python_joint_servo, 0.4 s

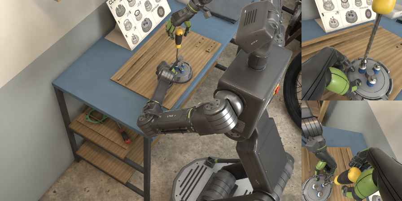R joints 121 66 -117 118 100 -48 0, 441 -211 274, 1 -1 -100, 66 75 0, 48, tips 15 15 124, 21 78 125, 4 78 125, -12 79 121, -28 81 110. L joints 52 11 -84 85 -146 35 -101, 441 -182 56, -21 -61 -76, -94 33 -1, 10, tips 19 -28 124, 17 -63 125, 7 -44 73, -10 -41 65, -21 -39 59. Torso joints 465. Base. Camera -167 980 1434, 34 -53 -78, -84 -55 1
right.servo_j([2.104, 1.146, -2.047, 2.051, 1.746, -0.843, 0.003])
right.gripper.move(0.048)
right.move_thumb(0.015, 0.015, 0.124)
right.move_index(0.021, 0.078, 0.125)
right.move_middle(0.004, 0.078, 0.125)
right.move_ring(-0.012, 0.079, 0.121)
right.move_little(-0.028, 0.081, 0.110)
left.servo_j([0.906, 0.186, -1.460, 1.480, -2.554, 0.605, -1.765])
left.gripper.move(0.010)
left.move_thumb(0.019, -0.028, 0.124)
left.move_index(0.017, -0.063, 0.125)
left.move_middle(0.007, -0.044, 0.073)
left.move_ring(-0.010, -0.041, 0.065)
left.move_little(-0.021, -0.039, 0.059)
torso.move(0.465)
base.move(0.000, 0.000, 0.000)

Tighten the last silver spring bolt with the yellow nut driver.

right.servo_j([1.755, 1.046, -1.665, 1.735, 2.177, -1.212, -0.962])
right.gripper.move(0.045)
right.move_thumb(0.015, 0.018, 0.124)
right.move_index(0.021, 0.075, 0.125)
right.move_middle(0.004, 0.075, 0.125)
right.move_ring(-0.012, 0.076, 0.121)
right.move_little(-0.028, 0.079, 0.109)
left.servo_j([0.901, 0.183, -1.468, 1.465, -2.554, 0.609, -1.769])
left.gripper.move(0.013)
left.move_thumb(0.016, -0.027, 0.124)
left.move_index(0.016, -0.066, 0.125)
left.move_middle(0.007, -0.044, 0.072)
left.move_ring(-0.010, -0.041, 0.064)
left.move_little(-0.021, -0.039, 0.058)
